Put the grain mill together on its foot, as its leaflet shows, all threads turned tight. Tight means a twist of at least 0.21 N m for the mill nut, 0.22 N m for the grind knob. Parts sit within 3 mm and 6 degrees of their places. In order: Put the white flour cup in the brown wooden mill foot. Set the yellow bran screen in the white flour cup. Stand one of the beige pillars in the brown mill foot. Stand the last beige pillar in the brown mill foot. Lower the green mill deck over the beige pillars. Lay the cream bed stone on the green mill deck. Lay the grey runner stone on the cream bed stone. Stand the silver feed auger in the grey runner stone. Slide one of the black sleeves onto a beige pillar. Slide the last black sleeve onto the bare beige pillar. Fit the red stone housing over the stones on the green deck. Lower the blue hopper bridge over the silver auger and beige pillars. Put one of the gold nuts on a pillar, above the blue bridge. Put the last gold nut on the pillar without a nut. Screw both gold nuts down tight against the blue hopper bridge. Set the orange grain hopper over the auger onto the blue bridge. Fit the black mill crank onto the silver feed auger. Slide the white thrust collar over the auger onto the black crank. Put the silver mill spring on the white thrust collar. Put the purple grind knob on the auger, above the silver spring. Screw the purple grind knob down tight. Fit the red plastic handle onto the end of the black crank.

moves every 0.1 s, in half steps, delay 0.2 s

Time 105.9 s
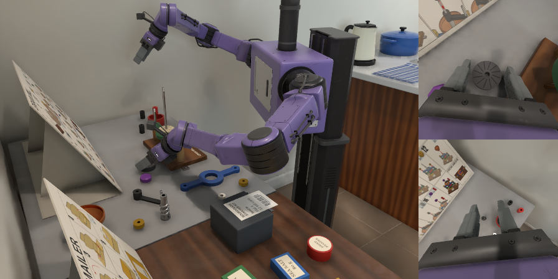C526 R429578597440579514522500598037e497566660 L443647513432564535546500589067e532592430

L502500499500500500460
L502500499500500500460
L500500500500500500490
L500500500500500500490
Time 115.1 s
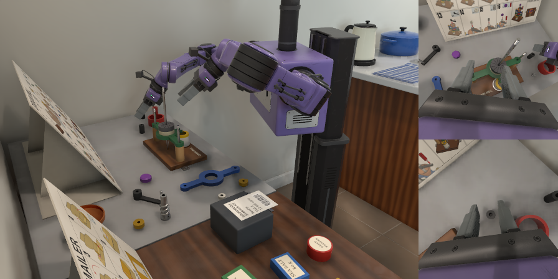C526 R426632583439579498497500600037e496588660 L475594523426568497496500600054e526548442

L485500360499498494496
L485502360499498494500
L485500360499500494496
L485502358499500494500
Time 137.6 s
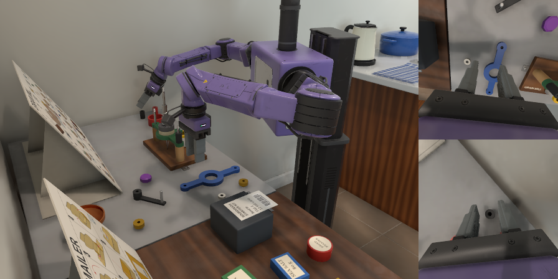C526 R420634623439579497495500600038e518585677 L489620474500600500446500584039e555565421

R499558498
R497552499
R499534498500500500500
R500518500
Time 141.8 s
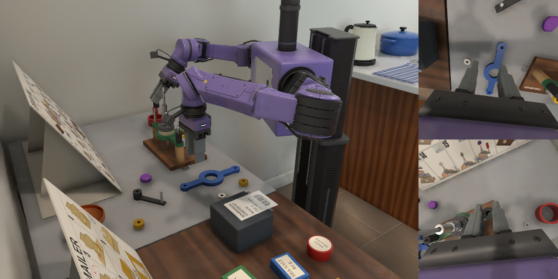C526 R447606557442579481470500595020e487579649 L489620473500600500446500584039e555566421

hold
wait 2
R502504499
R502508499e501514502
R503510501
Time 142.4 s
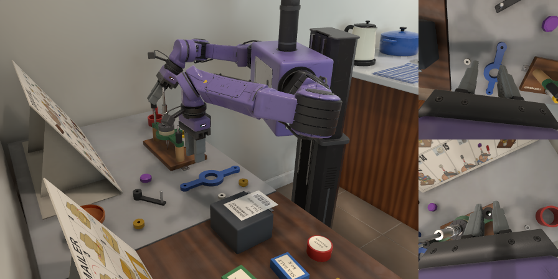C526 R445606556441579482470500595020e487579648 L489620474500600500446500584039e555566421

R502512499
R500512500
R500512500
R500512500
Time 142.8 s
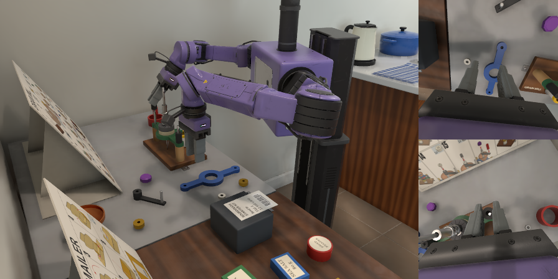C526 R445608556441579482470500595020e487581648 L489620474500600500446500584039e555566421

R500512500
R500512500
R500512500
hold
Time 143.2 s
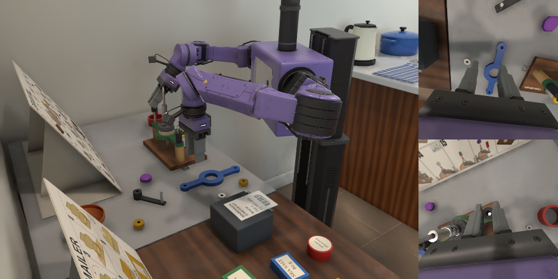C526 R445610556441579482470500595020e487582648 L489620474500600500446500584039e555566421

hold
hold
hold
R500518500499500498500
R501534502
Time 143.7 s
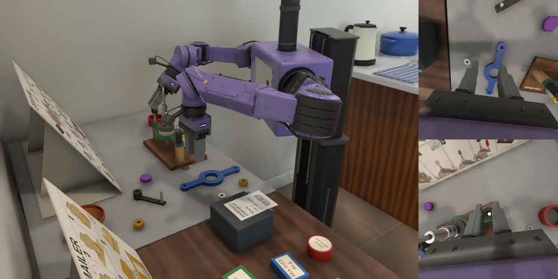C526 R445612556441579482470500595020e487583648 L489620474500600500446500584039e555566421

R501550502
R501550502e505530502
R502544499e504526505
R502534499e503522503
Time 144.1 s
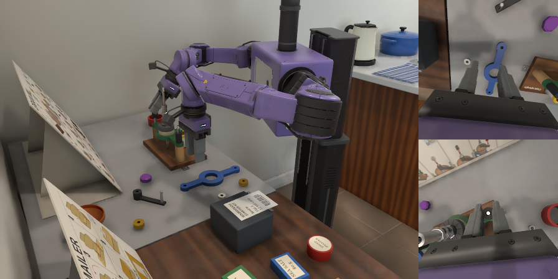C526 R445617556442579481470500595020e487584649 L489620474500600500446500584039e555566421

R502522499
hold
hold
hold
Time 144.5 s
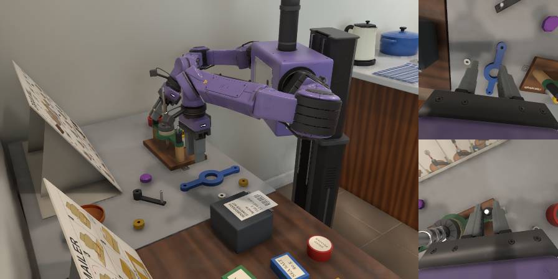C526 R445623556441579481470500595020e488588649 L489620474500600500446500584039e555566421

R501500502500500500512 L497522512
R503498501 L493544525
R514484507 L491568539
R529468511 L490576543
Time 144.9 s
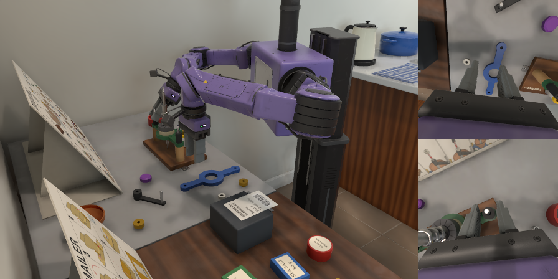C526 R446623556441579481470500595032e488588649 L489621474500600500446500584039e554565421

R550444524500504500500 L492578543
R556434539498510501519 L494570537
R531442572498530505500e526462539 L496558526
R496460602499548509516e532474545 L497546514
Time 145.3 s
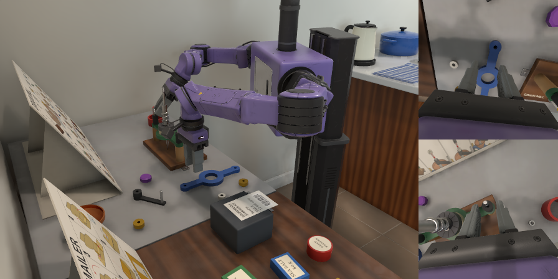C526 R451617558441579482471500596046e489586651 L487634481501600500446501584039e547566423

R463480625500564511500e535484546 L498530505
R449494633501570513513e533488540 Le497514499
R445512635502576514500e526494530
R449534629505578515504e515500520
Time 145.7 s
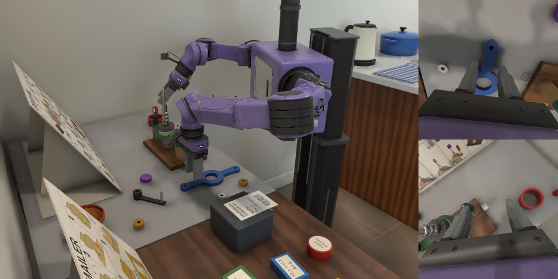C526 R450611575435576497496501600079e494580658 L487641484500600500446500584039e543567424

R455562618506578515500e501510502
R463584601508576514503e488520488
R470592583507568512500e481528476
R478588566507558512500
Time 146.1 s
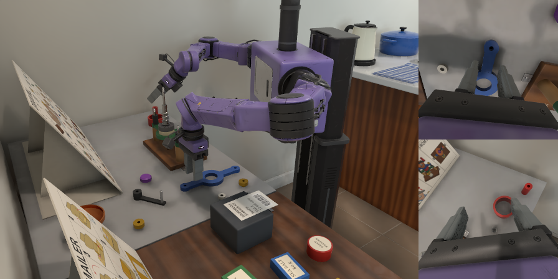C526 R442617595434570527539500592087e497580662 L487641484500600500446500584039e543569424

R487576545506540508500
R495562528504524505500
R498538512
R500520504
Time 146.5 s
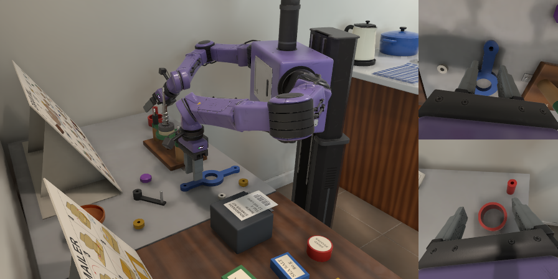C526 R439631606442565549565500576087e494584659 L487641484500600500446500584039e543568424

hold
hold
hold
R498522501
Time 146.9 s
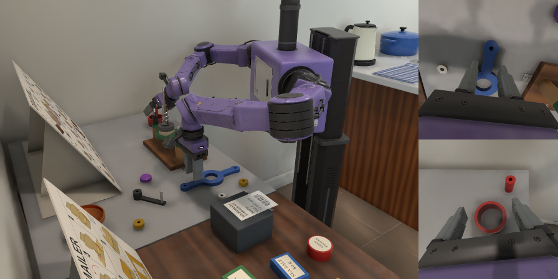C526 R439634607443565551567500574087e494586658 L487641484500600500446500584039e543568424

R498544501502502499500
R498556501e496528491
R498550501
R500532500
R500516500
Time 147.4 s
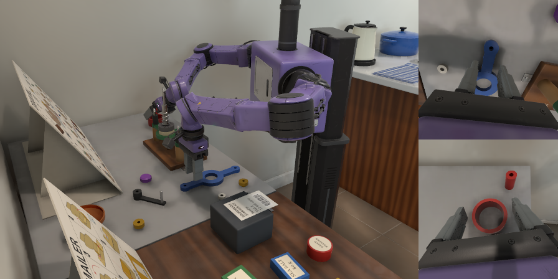C526 R438640607444564552568499574087e493588657 L487641484500600500446500584039e543568424

hold
R500500500500500500460
R500500500500500500460
R500500500500500500460
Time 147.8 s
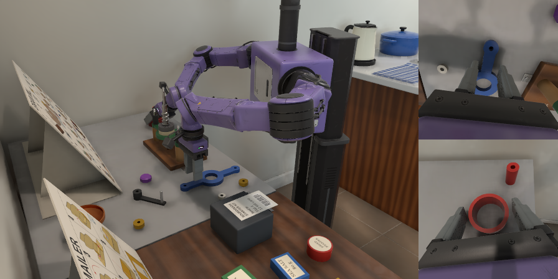C526 R438644607444564552568499573087e493590656 L487641484500600500446500584039e543569424

R500500500500500500490
R500500500500500500490
R500500500500500500490
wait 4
R500476500498498501500
R501450497
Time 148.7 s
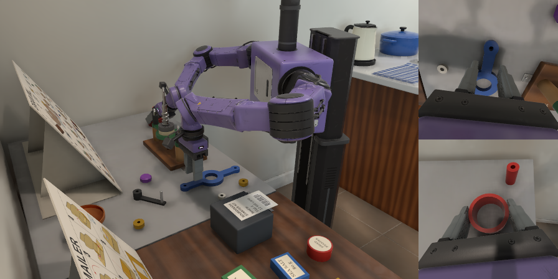C526 R438644607444564552568499573071e493590656 L487641484500600500446500584039e543569424

R503414488499490503500
R507394475501482502500e506464513
R508380464501472502500e507464510
R510374457500468500500e506460513
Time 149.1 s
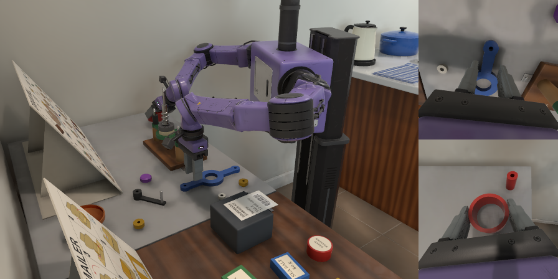C526 R438635606442565550566500575071e494587657 L487641484500600500446500584039e543569424

R509372455500464500500e507460510
R511372454500464500500e506460508
R510372452501464502500
R511372454501464502500
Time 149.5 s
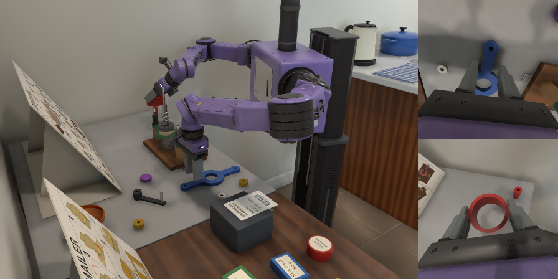C526 R440615599434565538550500586071e495581659 L487641484500600500446500584039e543569424

R512372451501464502500
R515374448500462500500e497462488
R519382433500460500500
R523398418500458500500
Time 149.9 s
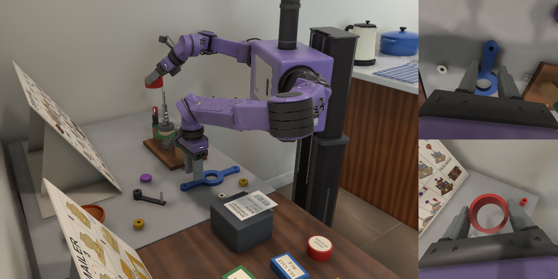C526 R442594591427564524531500595071e495573660 L487641484500600500446500584039e543568424

R530424398500458500500
R537454379500460500500e460478439
R541476369500460500500e455488426
R544492365498462501500e455494417
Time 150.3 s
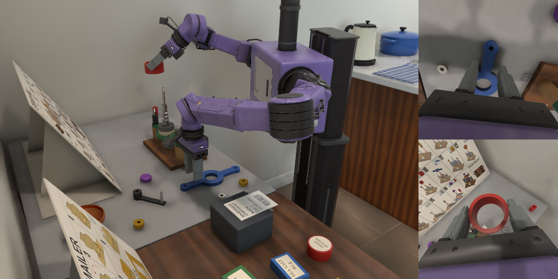C526 R446578577424564507508500600071e493567655 L487641484500600500446500584039e543569424

R544498365498462501500e459498415
R543502368498464501500e463502414
R541500378498466501500e469504418
R535502394498470501500e475508428
